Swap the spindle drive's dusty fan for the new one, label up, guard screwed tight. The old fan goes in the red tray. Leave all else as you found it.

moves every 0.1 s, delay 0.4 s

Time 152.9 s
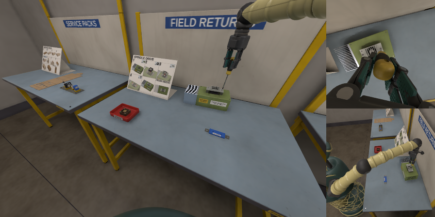C537 R598549421500600500563500422031e596493301

R504500501500447500500
R503499503501447500500
R503499504501447500500e512513505
R503500504500447500500e511515506
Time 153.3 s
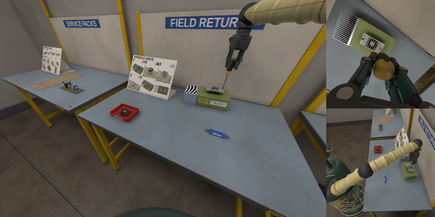C537 R600549421500600500600500494031e604498301

R502501504500448500500e508513506
R500500504500449500500e506512506
R499499504501449500500e504511506
R498500504500450500500e503511506
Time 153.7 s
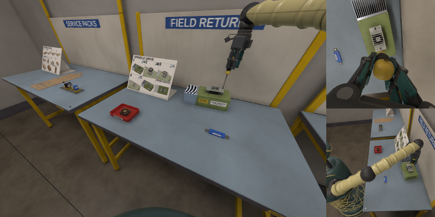C537 R602548422500600500573500568031e609503303

R498500503500465500500
R499499501500485500500
hold
hold
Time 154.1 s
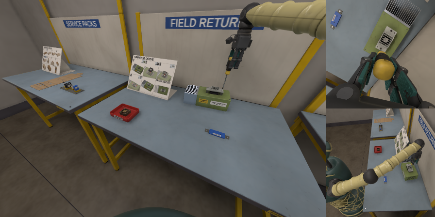C537 R602548424500600500504500600031e612508305

R500505500
R499510500500503500500
R500508498500521500500
R500504496500540500500
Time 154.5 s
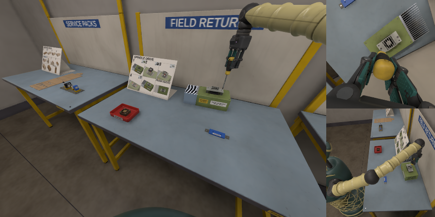C537 R602549425500600500472500596031e613510307

R499504496500548500500e497490495
R499503497499550500500e495492496
R498503498499551500500
R497503497499551500500
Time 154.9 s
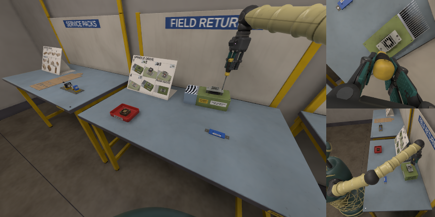C537 R602551425500600500485500599031e613510306

R496503498499550499500
R496503498499550500500e491490497
R496503499499551500500e490491498
R496503499499552500500e487490499
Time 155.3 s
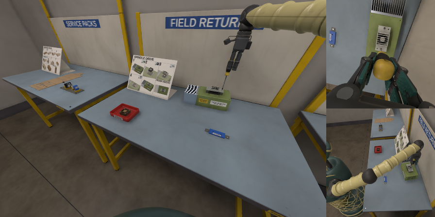C537 R602550423499600500556500583031e611505303

R496503500499552500500e485490500
R496503501499549500500e485492501
R497503501499532500500
hold
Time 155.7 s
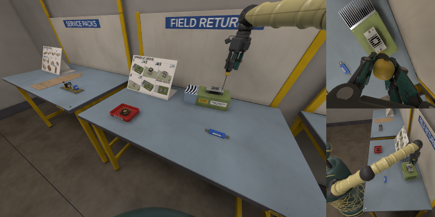C537 R600551422500600501597500524031e607500302

R500503500
hold
hold
R501502500499498500500
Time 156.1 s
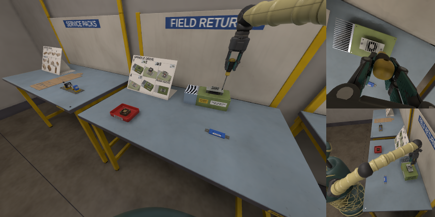C537 R599551422500600500593500463031e602496301

R501499500499494500500
R501492500499494500500
R499484500500493499500
R494477502500481499500
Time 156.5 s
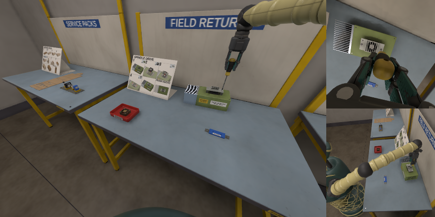C537 R599551422500600501592500462031e602496301

R491475504500465500500
R490481506500454500500
R489488507501449500500e501511509
R488492507501447500500e502512510
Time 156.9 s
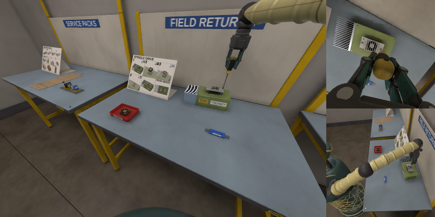C537 R599547422500600500596500470031e601496302

R489495507500446500500
R488497507500446500500
R488498507501447500500
R488500507501446500500
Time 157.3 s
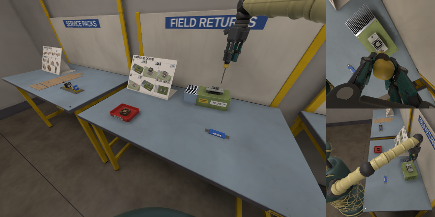C537 R595539424500600500594500533031e600500305

R488501506500446500500e499512510
R487503507500446500500
R488504507500446500500
R488505507500446500500
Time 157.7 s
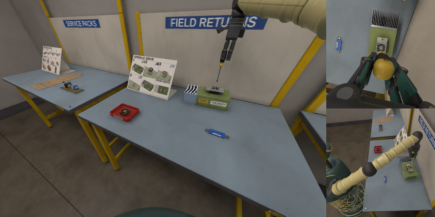C537 R590537427500600500540500591031e598504310

R487507507501446500500
R488510507501447501500e501512508
R489512506500449501500e502515508
R492515506500460500500
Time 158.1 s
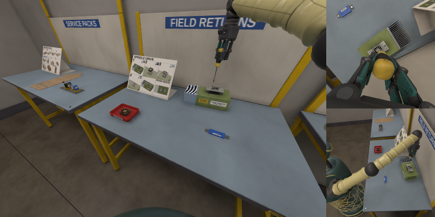C537 R585539430500600500461500592031e597509314

R494515504500473500500
R497509501500486500500
hold
hold
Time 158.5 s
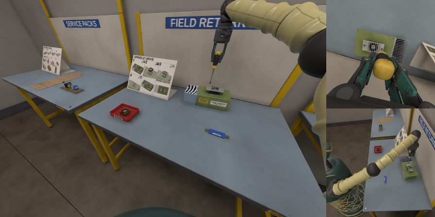C537 R579543433500600500407500536031e596514318

hold
hold
hold
R500502499
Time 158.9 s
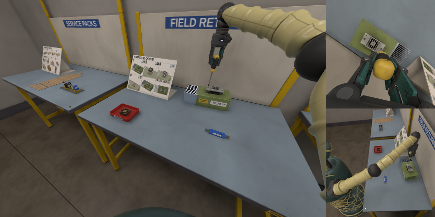C537 R578547435500600500401500511031e597516319

R500506499
R500508499
R500508500500503500500
R501505499500521500500
R502505499500541500500
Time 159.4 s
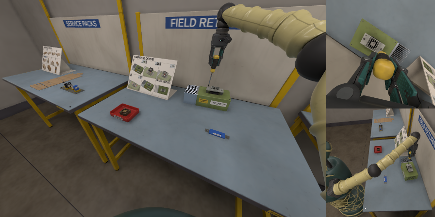C537 R578548434500600500401500511031e597516318

R503504499499550500500e500496497
R502504499499551500500e499496498
R501504498499551499500e498493496
R500504497499552499500e498492495
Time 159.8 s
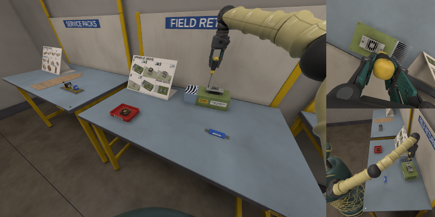C537 R579550434500600500405500532031e599515318

R500504498499552499500
R500504498499551500500
R499503497499551500500
R499503497499552499500e495491495
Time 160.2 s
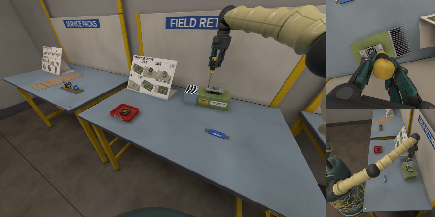C537 R580550433500600501454499589031e599513316

R498503497499552499500
R498503498498553500500
R497503498498554500500
R496503499498554499500e487493499
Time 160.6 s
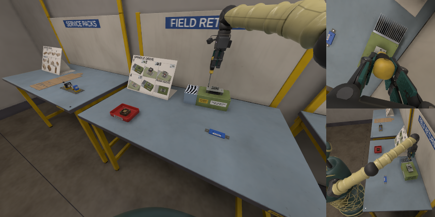C537 R580550432499600501530499595031e597508313

R495503499498554499500
R496503500498554500500
R496503500499554501500
R495503501499554500500
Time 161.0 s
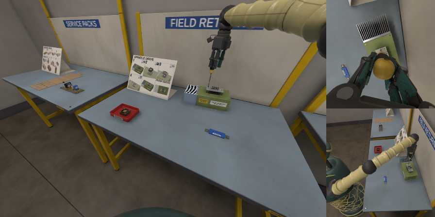C537 R579550431499600501589500545031e594503311

R495503502498554500500e483498503
R496503503498554501500e485500504
R497503503499556501500e485499503
R497503503500557500500
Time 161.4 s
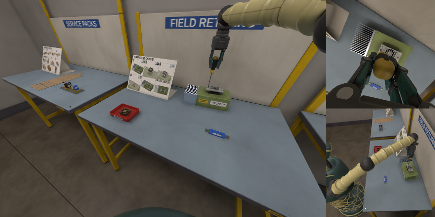C537 R578550431500600501594500466031e588499310

R498503504499557500500
R499503504499556500500
R500503503499557501500
R500503503500557500500e486501504
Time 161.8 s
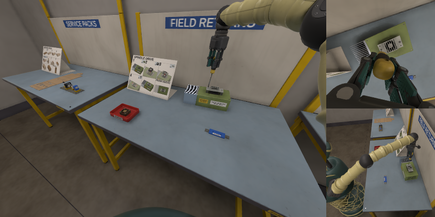C537 R576550432500600500538500408031e580498311

R500504503499557500500
R501504502499557500500
R501504501499556500500
R500501501499540500500
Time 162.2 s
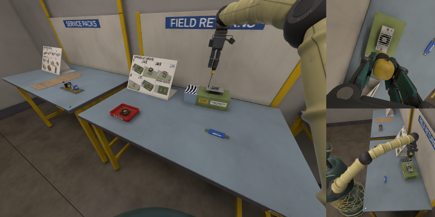C537 R577550433500600501455500411031e573497313

R499497501
R498494499499488501500
R497493498500463501500
R498496498501450501500e516498497
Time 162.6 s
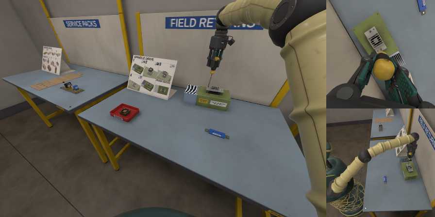C537 R578550434500600501404501471031e566497314

R497500498500445500500e517498496
R498500497500445500500
R498499496500445500500
R499499496500444500500
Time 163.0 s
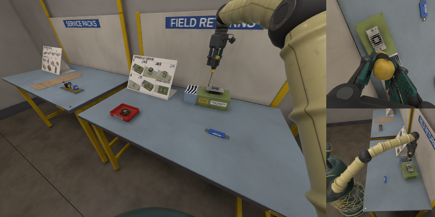C537 R577548434500600500417500445031e566498314

R500499496500444500500
R501500496500445500500e520502496
R502500496500445500500
R503500497500445501500
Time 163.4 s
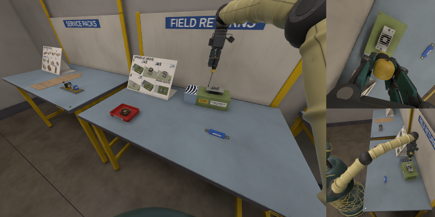C537 R576549432500600500486500401031e573497312

R502499498500445501500
R503499498500446500500
R504499498501447500500e517506499
R504500499501447500500e518508500
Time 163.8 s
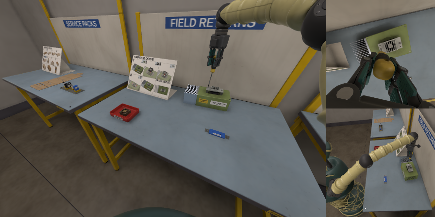C537 R576548431500600500564500423031e580497311

R504500500500447500500e515509502
R503500501500447500500e512509503
R502500502501447500500
R503500503501447500500
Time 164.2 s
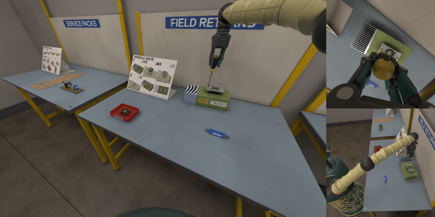C537 R578548430500600500600500495031e588499310

R503499503500447500500
R501500503500448500500e508512506
R500500503500449500500
R501500503500449500500
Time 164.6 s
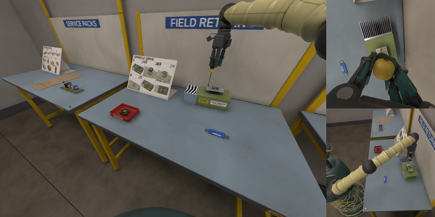C537 R579548431500600500573500568031e593503311

R500500503501451500500
R499500502501467500500
R499499501500487500500
hold
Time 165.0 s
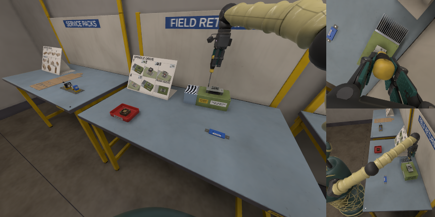C537 R580548432500600500503500600031e596508314

R499499500500500500500
hold
hold
hold
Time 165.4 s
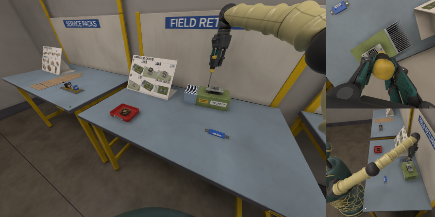C537 R580548433500600500464500593031e596510315

Re503503500
R500499499
hold
hold
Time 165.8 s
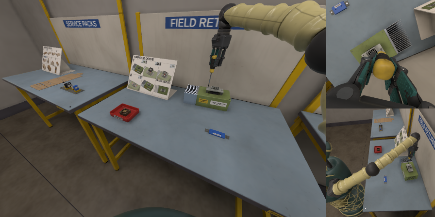C537 R580548433500600500464500593031e596510315

R499500500500499500500
R499502500
R499506500
R500508499500508500500
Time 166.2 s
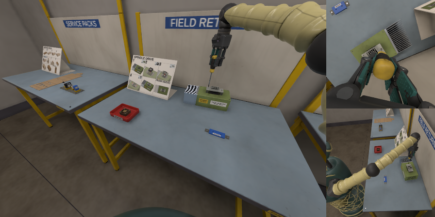C537 R580548433500600500464500593031e597511315

R500505498500528500500
R500503497500544500500
R499503497499550500500
R498503497499551499500e494492496
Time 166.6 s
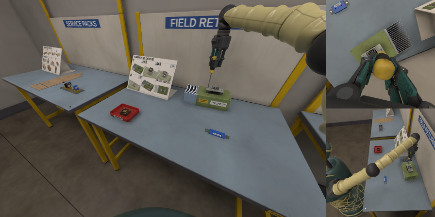C537 R580550433500600500465500594031e598511315

R498502497499552499500
R498502498499553500500
R498502498499554500500
R496502498499554500500e490491498
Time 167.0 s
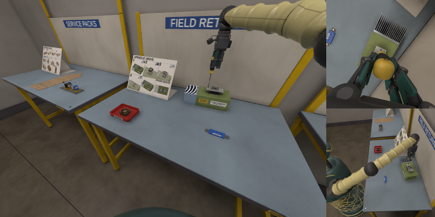C537 R580550432499600501528499596031e597507313

R496502499498554500500
R496502500498553500500
R495502500498553500500
R495502500499555500500
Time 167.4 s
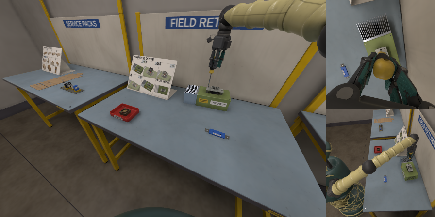C537 R579550430500600501589500546031e594503311

R496502501499556500500e484496502
R496502503498556500500e484500504
R497502503499556501500
R497503503499556500500
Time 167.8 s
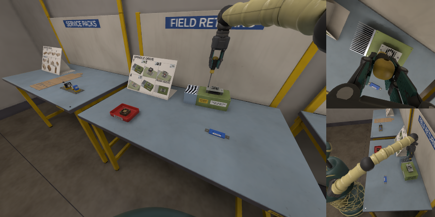C537 R578550430500600501595500468031e587499310

R498503503499556500500
R499503504499556500500
R500503503499556500500e485502505
R500503503499556500500
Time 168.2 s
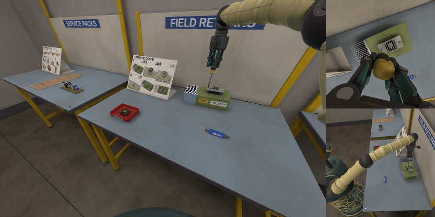C537 R577550431500600501538501408031e580497311

R501503502499556500500
R501503502498556500500
R501503501499556500500
R501500501499542500500
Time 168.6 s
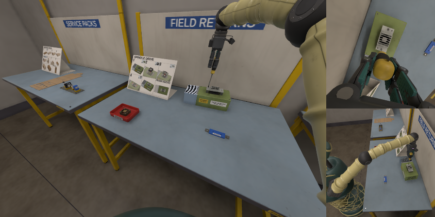C537 R577550433500600501456501410031e573497312

R499496500
R498494500499490500500
R497493498500465501500e513499498
R498496498500451501500e517498496
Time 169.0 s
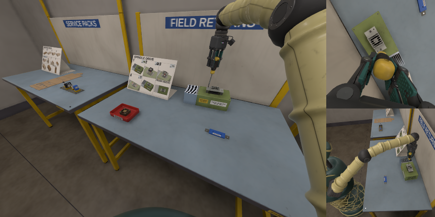C537 R578550434500600501404500471031e566497314

R498499497500446501500e515498496
R498500497500444500500
R498499496501444500500
R500498496501445500500e518499495
